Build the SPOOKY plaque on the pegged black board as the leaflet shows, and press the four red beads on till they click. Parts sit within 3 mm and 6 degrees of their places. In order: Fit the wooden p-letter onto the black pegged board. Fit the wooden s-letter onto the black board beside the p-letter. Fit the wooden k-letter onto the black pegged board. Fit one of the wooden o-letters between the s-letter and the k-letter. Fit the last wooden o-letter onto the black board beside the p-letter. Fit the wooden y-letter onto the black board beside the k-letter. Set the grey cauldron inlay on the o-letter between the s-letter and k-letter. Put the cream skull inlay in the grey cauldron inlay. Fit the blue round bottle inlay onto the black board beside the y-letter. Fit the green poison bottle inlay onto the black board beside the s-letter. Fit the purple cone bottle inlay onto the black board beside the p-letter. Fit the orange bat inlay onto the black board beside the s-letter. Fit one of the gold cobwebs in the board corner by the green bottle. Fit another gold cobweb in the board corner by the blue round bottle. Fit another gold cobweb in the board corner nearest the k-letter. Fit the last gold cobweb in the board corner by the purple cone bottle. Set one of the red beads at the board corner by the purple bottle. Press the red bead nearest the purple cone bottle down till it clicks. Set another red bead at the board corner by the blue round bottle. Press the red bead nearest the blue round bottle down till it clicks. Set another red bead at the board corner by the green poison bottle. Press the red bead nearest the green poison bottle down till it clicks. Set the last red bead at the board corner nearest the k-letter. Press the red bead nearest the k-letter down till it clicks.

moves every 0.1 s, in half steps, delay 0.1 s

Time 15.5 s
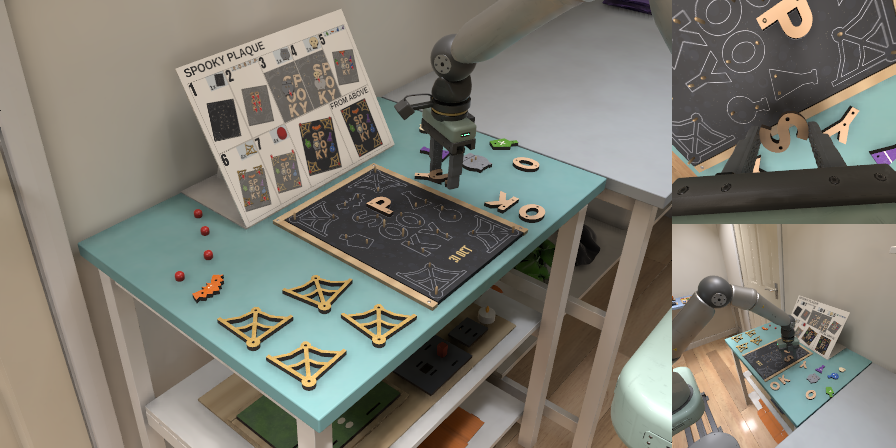C535 R546674536500600500461500592054e602562489

R398502453500494500500
R403506454500494500500
R411512459501494502500
R433522469
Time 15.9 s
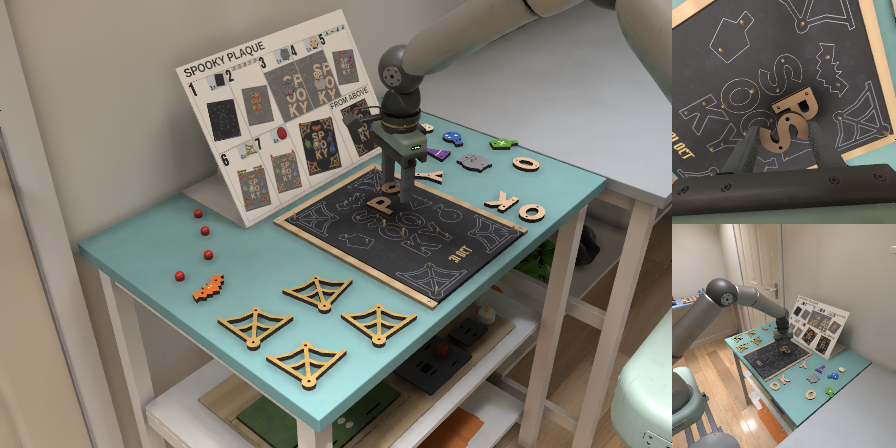C535 R524674525500600500456500590053e589567486

R459530480
R481526491
R493516499
R501506502
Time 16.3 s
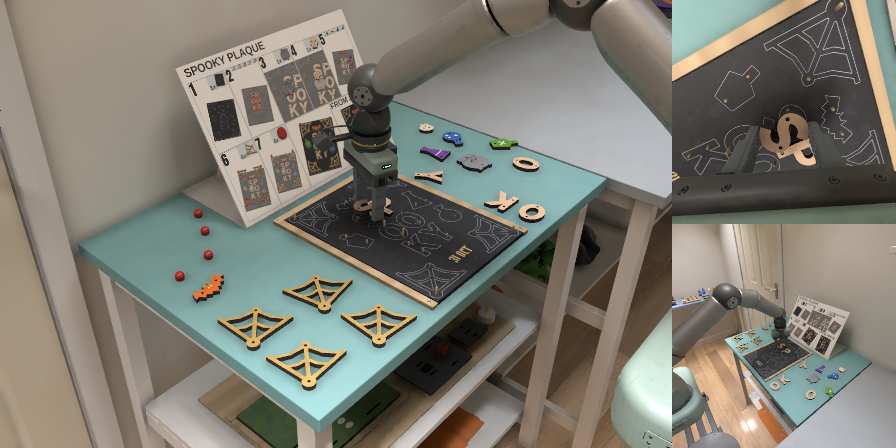C535 R513680520499600500455500589054e582573485

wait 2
R500500500
hold
R500504500500498500500
R500506500
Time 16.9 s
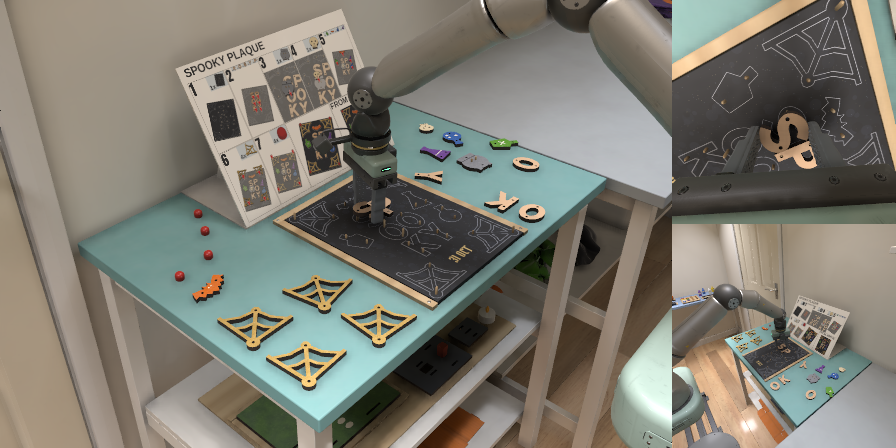C535 R513680520499600500455499589054e582573485

R498508501
R500512500
R500512500
R500508500
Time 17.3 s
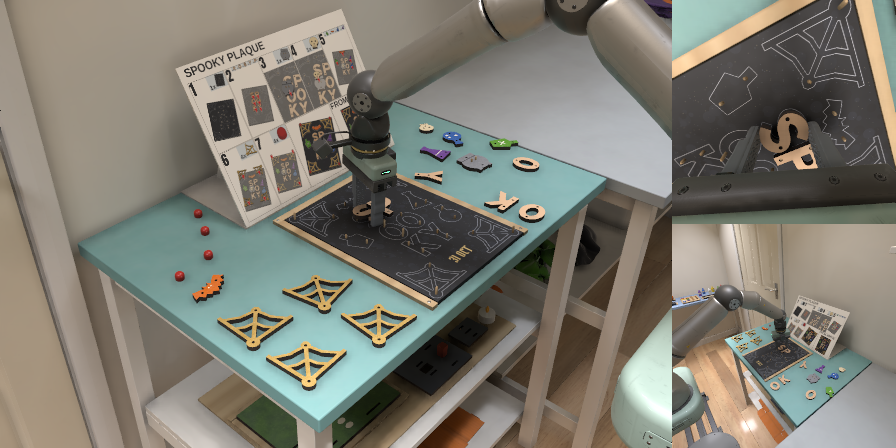C535 R513682520499600500454500589054e581574486

R500504500
hold
hold
R500502500499500498510
R500502500500500500506
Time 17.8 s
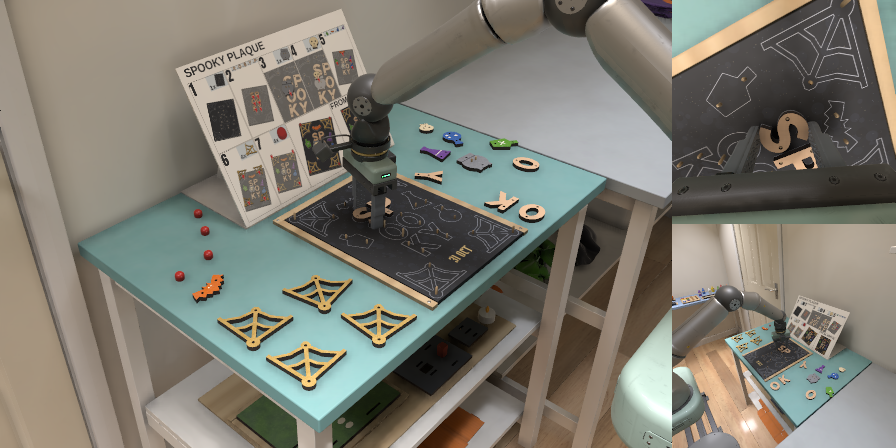C535 R513683520499600500454499589054e581575486

hold
hold
R500492500
R500474500
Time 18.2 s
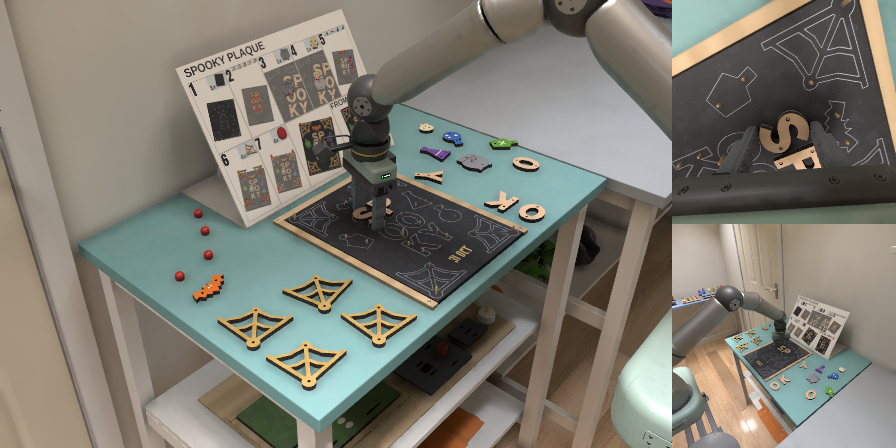C535 R513684520499600500454500589060e581575486

R510462502497498499500
R526462506497496499500
R557470511500492500500
R589478517500486500500
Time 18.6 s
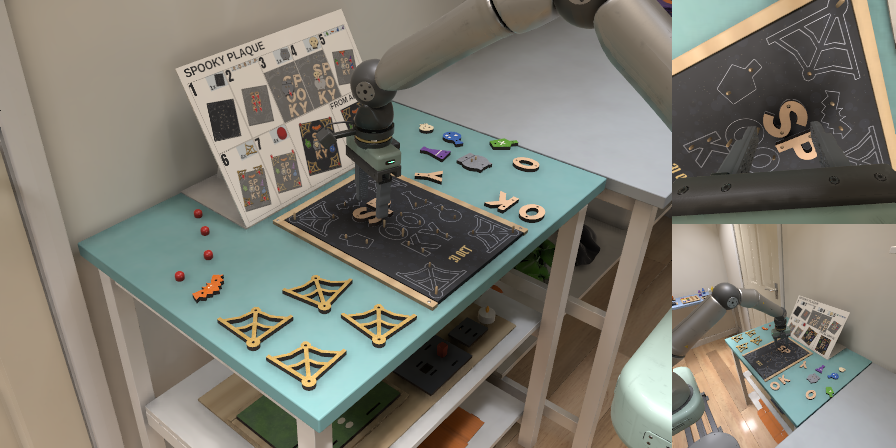C535 R516677521500600499453501588060e584571485

R613486522500482500482
R623494525500482500500
R627498523500482500500
R627502525499480498500
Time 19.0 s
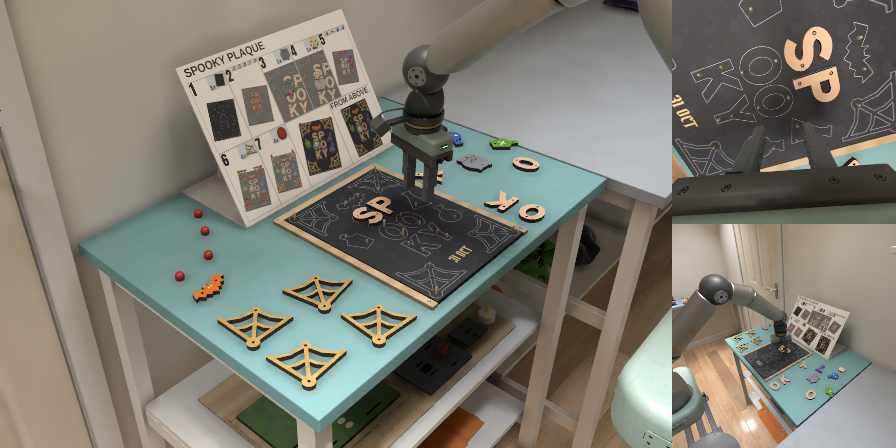C535 R539673526499600500442500582042e600560486

R623504525499480498500
R618506525500482500500
R599512520500486500500
R568518513499490498500
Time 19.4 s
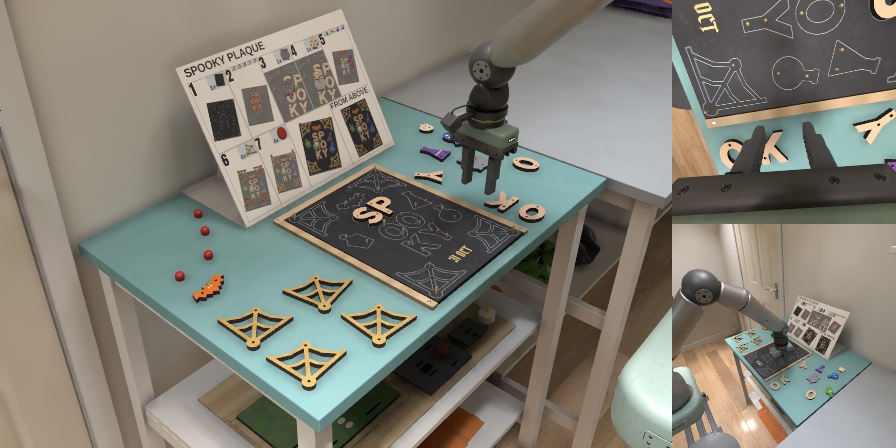C535 R567674531500600500431500572042e616554487

R535518507501494497500
R514510503
R504502500500500500500
hold
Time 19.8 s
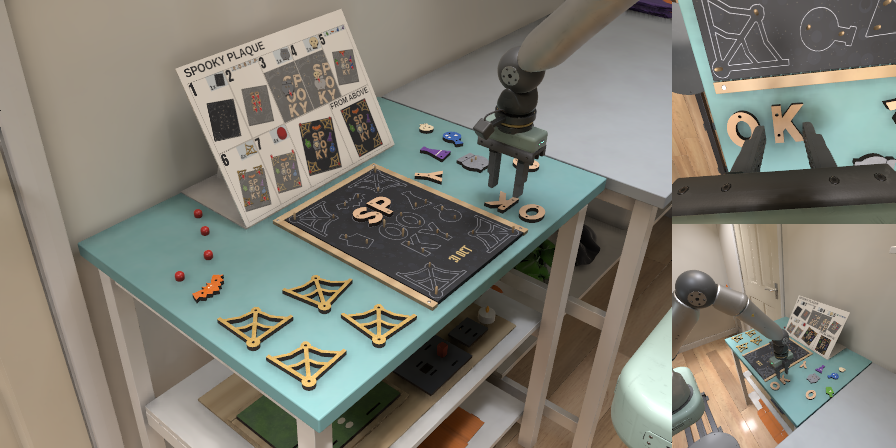C535 R576677533500600500427500569042e621554488

hold
R498512501
R499524503
R499532503
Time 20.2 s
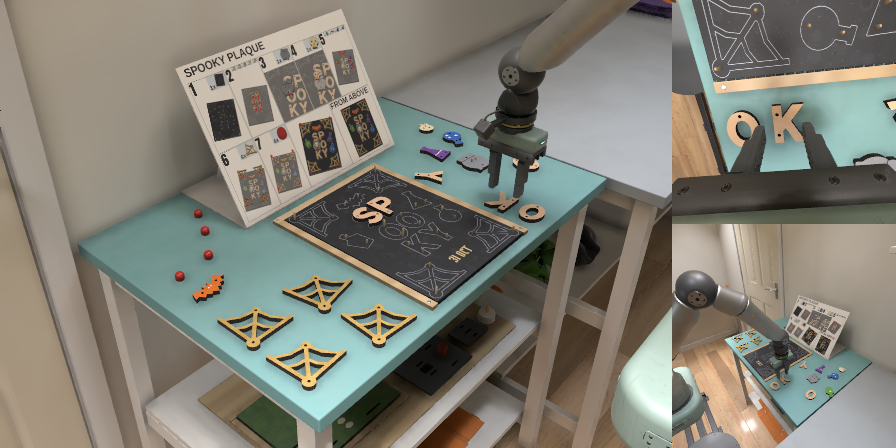C535 R577678533500600500427500569042e621555488

R498530501
R499524498
R500514500
hold
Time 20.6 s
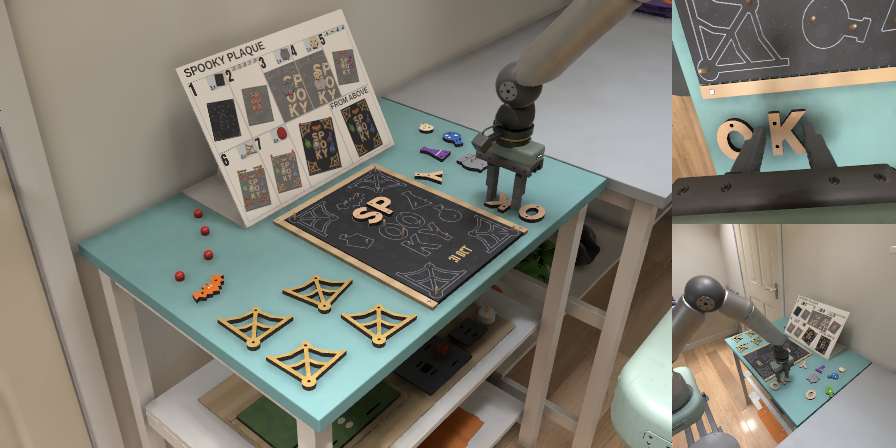C535 R576685533500600500427500569042e619558491

hold
R500500500500502500480
hold
hold
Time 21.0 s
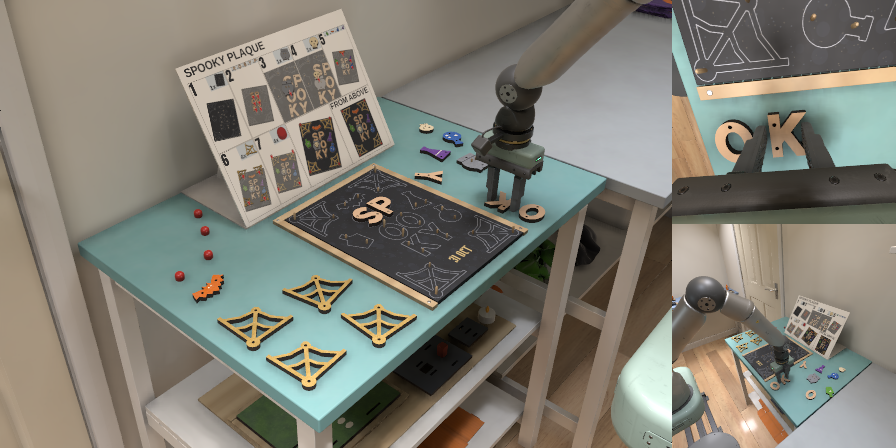C535 R576685533500600500428500569029e619559492

hold
hold
R500500500500500500504
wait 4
R500486500
R499468498
R490456491500510500500
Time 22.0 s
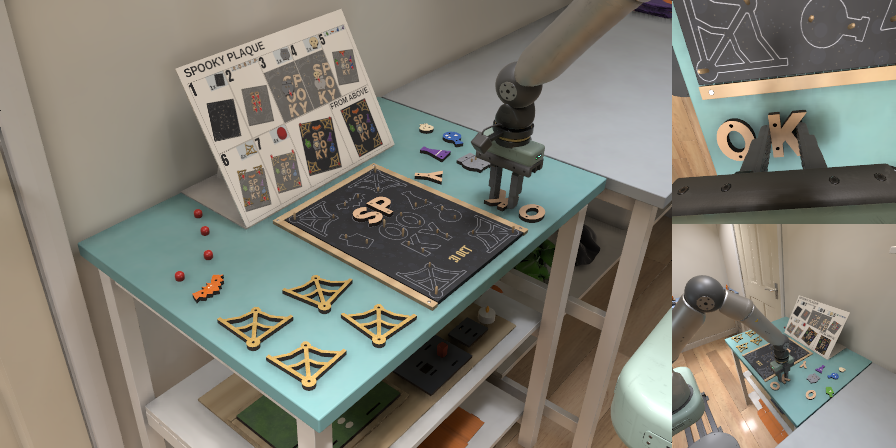C535 R576683533500600500428500569029e619558491

R478454483500522500500
R458462467500542500500
R442476455500560500500
R433488448499568498500
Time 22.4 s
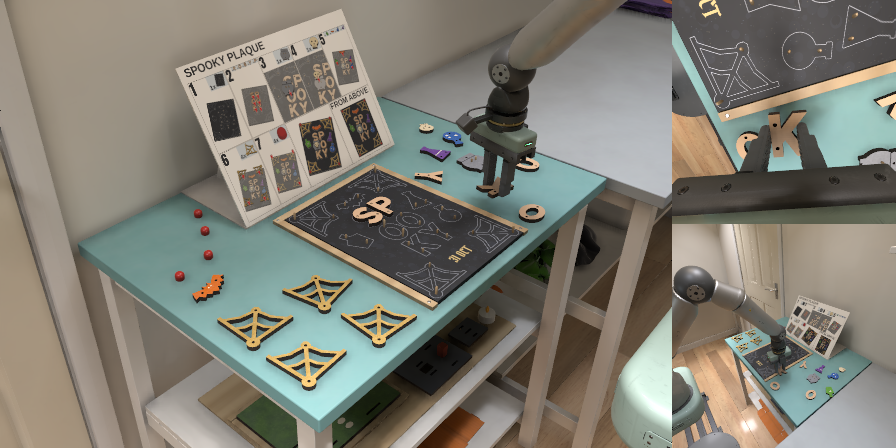C535 R570674528500600500447500585029e617552484

R430496447500570500500
R430500447500572500500
R430500445498572501500
R430500445500572500500
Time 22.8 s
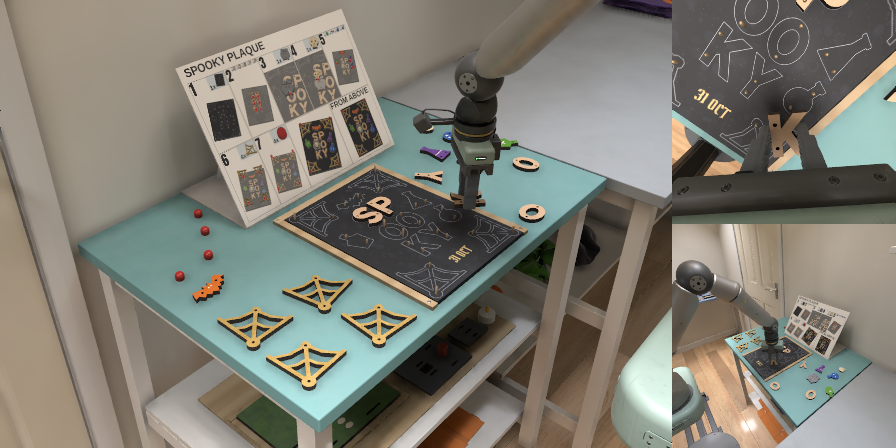C535 R554673516500600500499500600029e605550476

R432502446500572500500
R433506448500572500500e451508471
R437512452500566500500
R452522463500548500500
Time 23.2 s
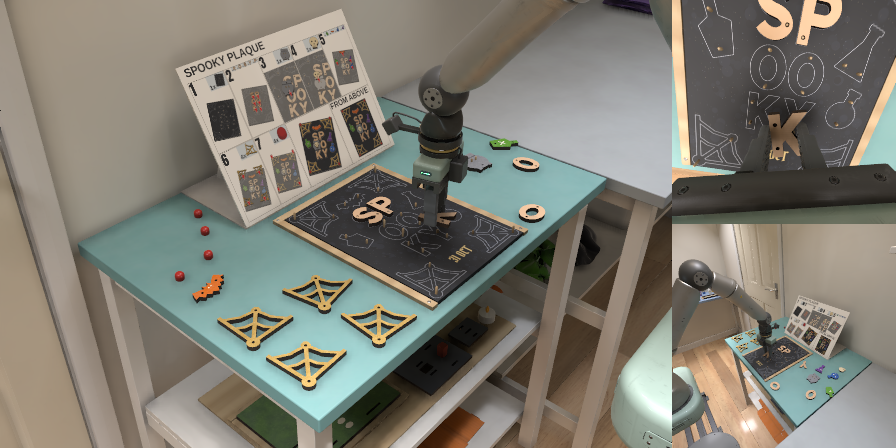C535 R539674504500600500552500586029e593551469

R471528477501530502500
R487524490501514502500
R497516497500504500500
R500508500
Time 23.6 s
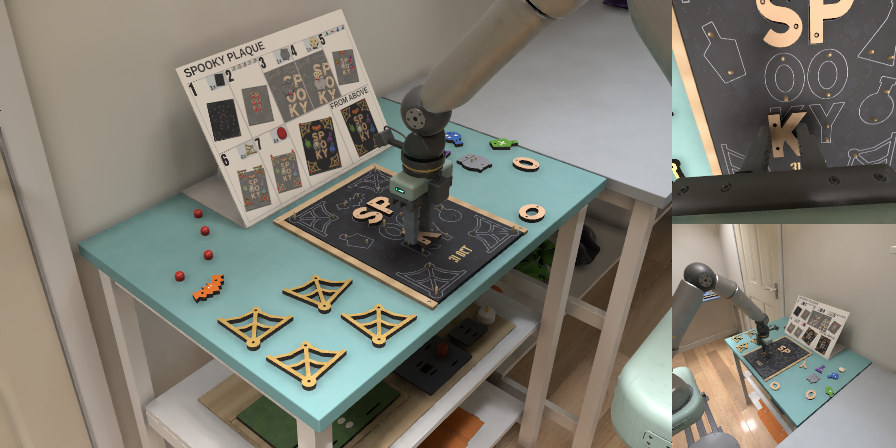C535 R533680499500600500568500574029e586554466

hold
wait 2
R501502502
R501504502
R500508500
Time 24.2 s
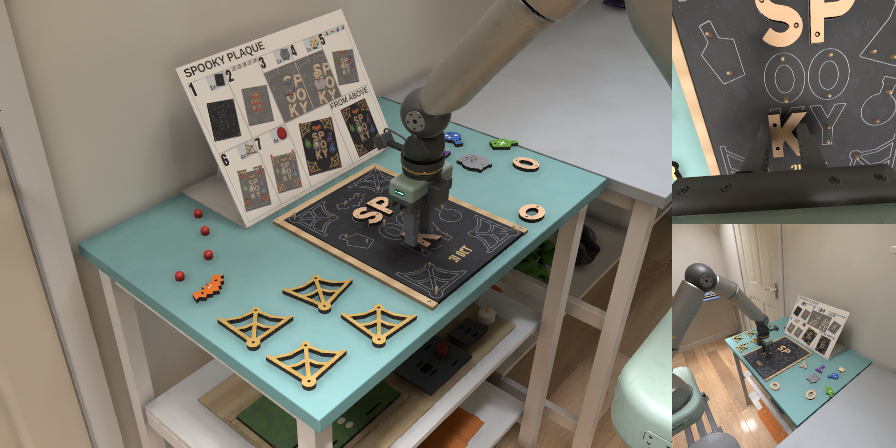C535 R533680500500600500568500574029e585555466

R500512500
R500512500
R500510500
hold
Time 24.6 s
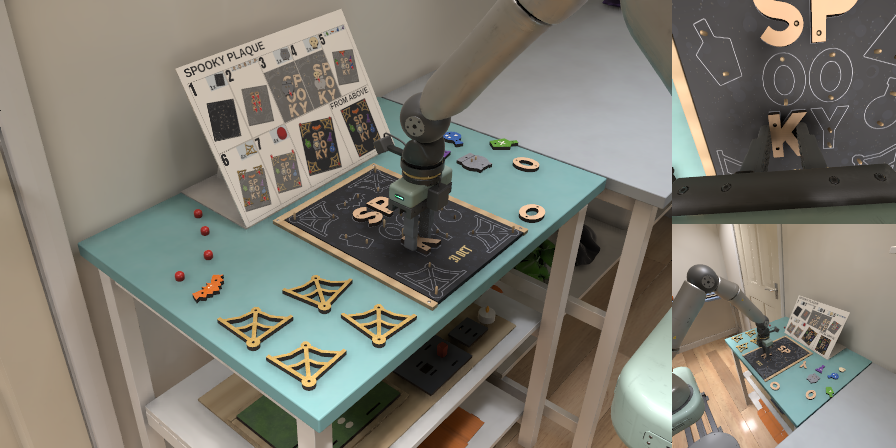C535 R533683500500600500568500574029e584556467

hold
R500502500500502500511
hold
R500500500500500500500
